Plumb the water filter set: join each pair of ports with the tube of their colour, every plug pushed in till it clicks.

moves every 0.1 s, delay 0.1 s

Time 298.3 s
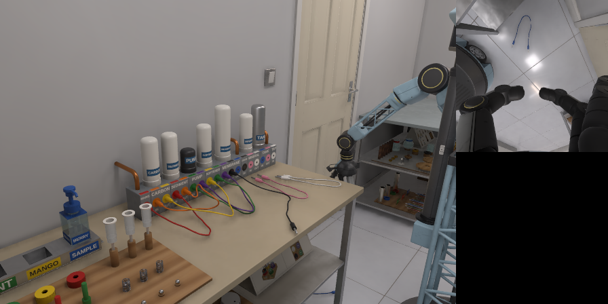C519 R650690660510599506491495599025t500474658i530623659m500523660r470624657e704542598

R501521500e500521500
R500519499e500520499
R500516499e501519498
R500512500e502516498
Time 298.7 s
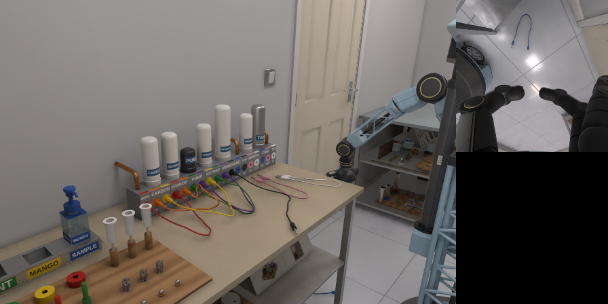C519 R650698660510599506491495599025t500474658i530623659m500523660r470624657e704551597

R500507500e501509499
R500503500
hold
hold
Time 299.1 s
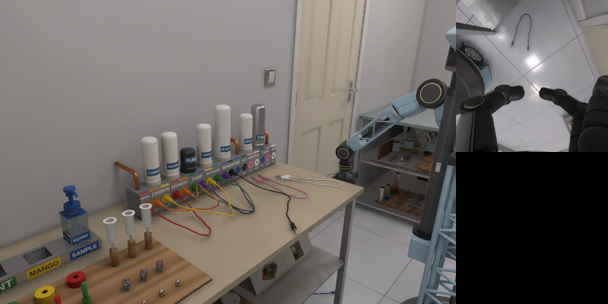C519 R650702660510599506491495599025t500474658i530623659m500523660r470624657e705555597

hold
R500503500
R500518500
R500537500500500499500
R500556500
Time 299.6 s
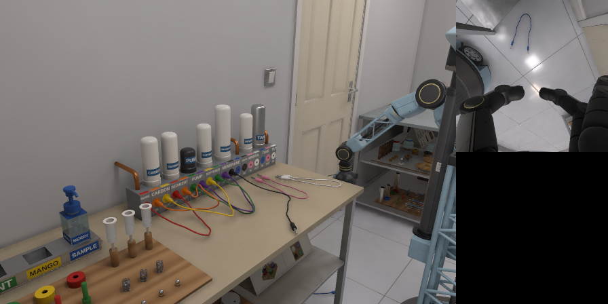C519 R650705660510599506491495599025t500474658i530623659m500523660r470624657e704557598

R499566499500499499500
R500571500501499498500
R499571500
R500571499501500499500
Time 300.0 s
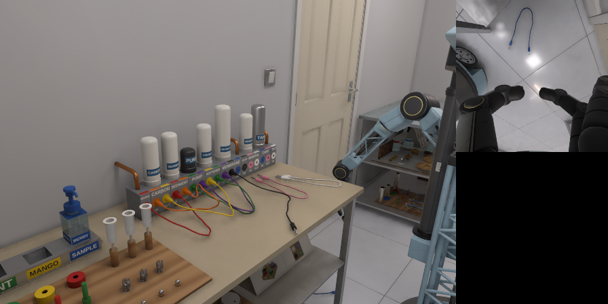C519 R650731660512599506490496599025t500474658i530623659m500523660r470624657e694572607

R501571500501500499500e475551519
R500571500501499499500e475554517
R500571500501499499500e475556514
R499571499e474557510
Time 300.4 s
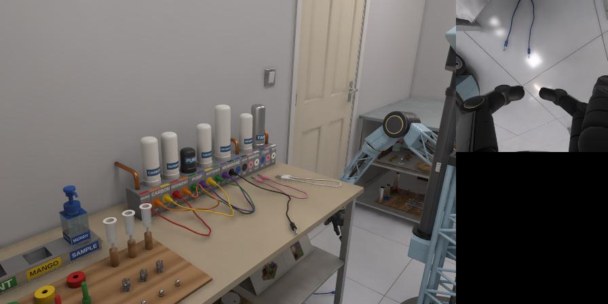C519 R650761660515599506489496599025t500474658i530623659m500523660r470624657e683593616

R500571500502500499500e476560508
R500571500502499499500
R499571500501499499500
R499569501501499499500
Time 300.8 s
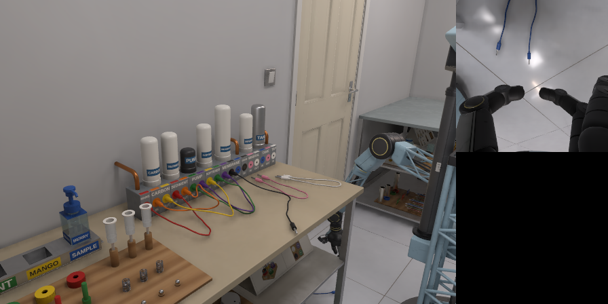C519 R650791660517598506489496599025t500474658i530623659m500523660r470624657e674619620

R499568500
R500565500502500499500
R500561500
R499549501
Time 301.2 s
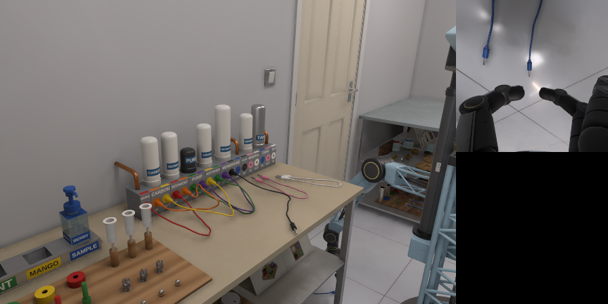C519 R650820660519598506488496599025t500474658i530623659m500523660r470624657e670647620

R500536501501499500500
R499519501
hold
hold
